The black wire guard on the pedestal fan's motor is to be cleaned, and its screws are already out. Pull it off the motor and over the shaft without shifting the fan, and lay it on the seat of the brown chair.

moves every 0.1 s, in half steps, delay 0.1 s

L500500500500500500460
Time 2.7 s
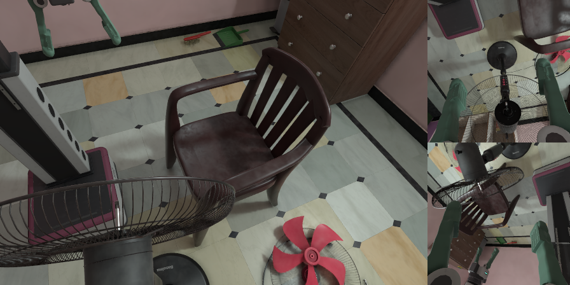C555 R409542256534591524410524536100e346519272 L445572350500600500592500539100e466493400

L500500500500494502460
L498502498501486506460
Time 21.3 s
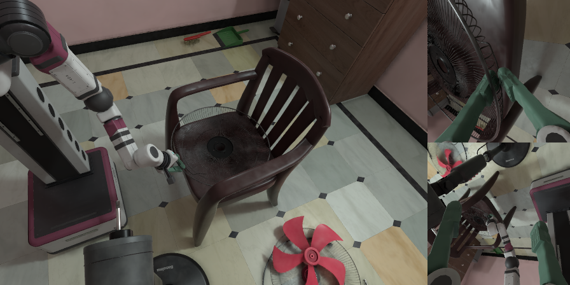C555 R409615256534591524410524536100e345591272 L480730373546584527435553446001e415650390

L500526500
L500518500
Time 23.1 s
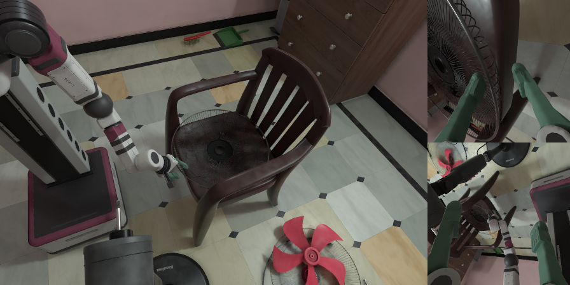C555 R409615256534591524410524536100e346591272 L479734372546584527435553446040e416650386

L490464496
L487450492
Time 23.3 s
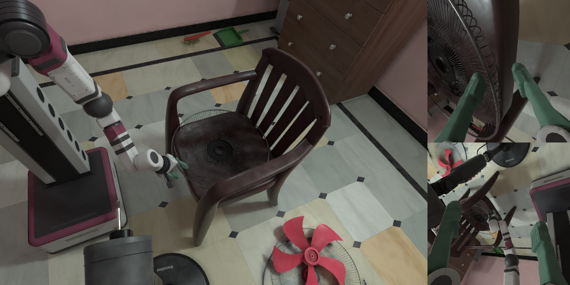C555 R409615256534591524410524536100e346591272 L479731372546585527435553446040e414650389

L484440487
L478432486
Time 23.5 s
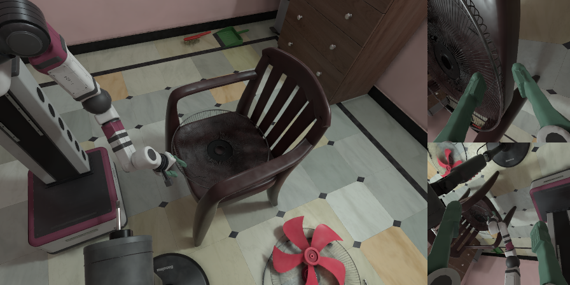C555 R409615256534591524410524536100e346591272 L477725371546585527435553446040e412650393

L476428484
L476426484
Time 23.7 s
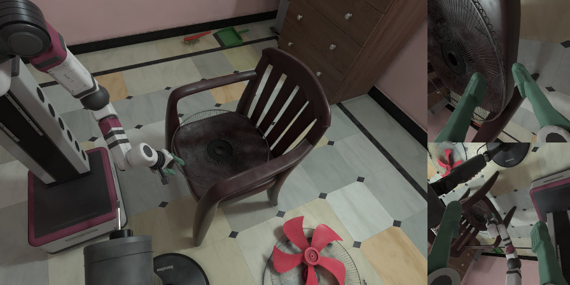C555 R409615256534591524410524536100e346591272 L475718369546585527434553446040e410649396

L478428484
L482438487
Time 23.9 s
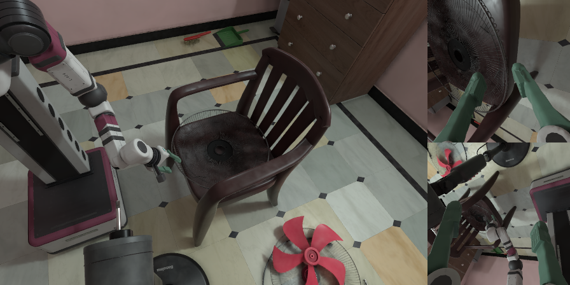C555 R409615256534591524410524536100e346591272 L472707367546585527434553446040e408649397

L485454491
L491474494
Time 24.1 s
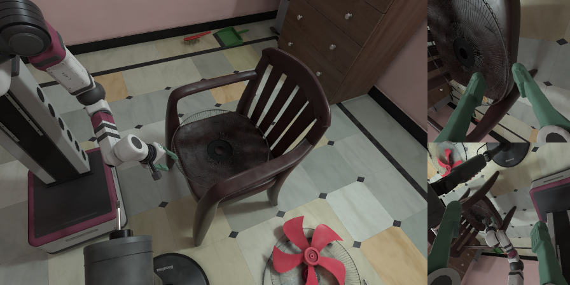C555 R409615256534591524410524536100e346591272 L470703366546585527434553446040e407649398

hold
hold
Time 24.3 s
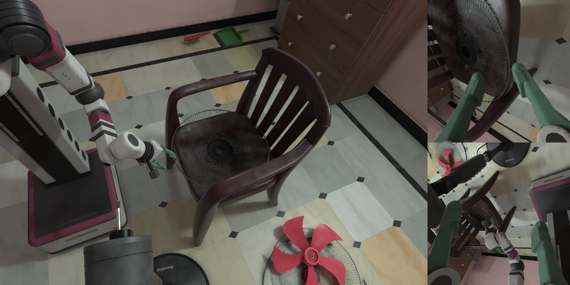C555 R409615256534591524410524536100e346591272 L469701365546585527434553446040e406649397

hold
hold
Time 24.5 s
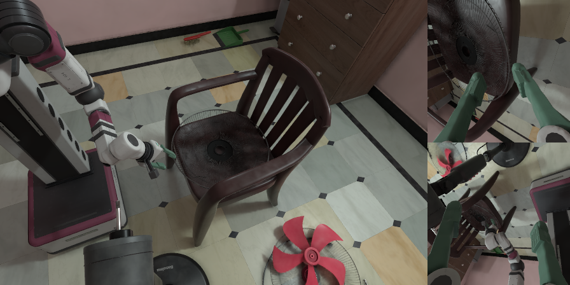C555 R409615256534591524410524536100e346591272 L470701365546585527435553446040e406649397

hold
L500502498
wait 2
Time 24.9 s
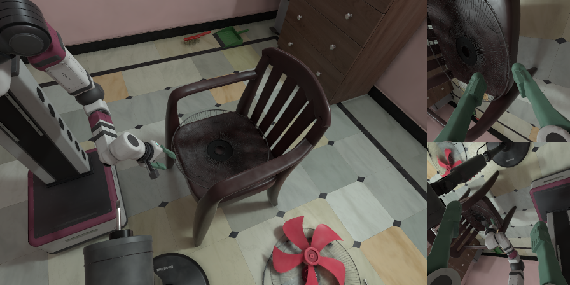C555 R409615256534591524410524536100e346591272 L470701365546585527435553446040e407649397

hold
hold
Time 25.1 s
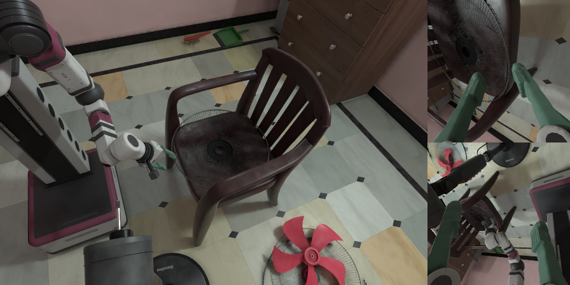C555 R409615256534591524410524536100e346591272 L470701365546585527435553446040e406649397

hold
hold
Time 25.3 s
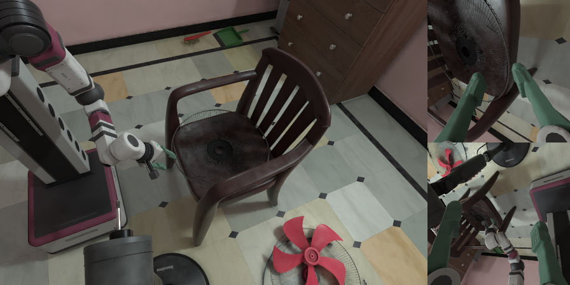C555 R409615256534591524410524536100e346591272 L470701365546585527435553446040e406649397

hold
hold
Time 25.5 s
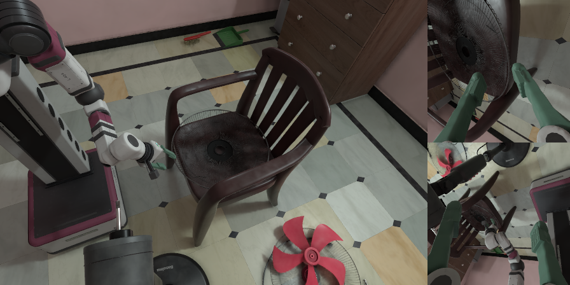C555 R409615256534591524410524536100e346591272 L470701365546585527435553446040e406649397

hold
hold
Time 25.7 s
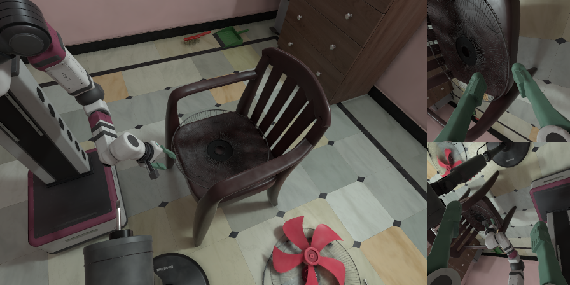C555 R409615256534591524410524536100e346591272 L470701365546585527435553446040e406649397

done
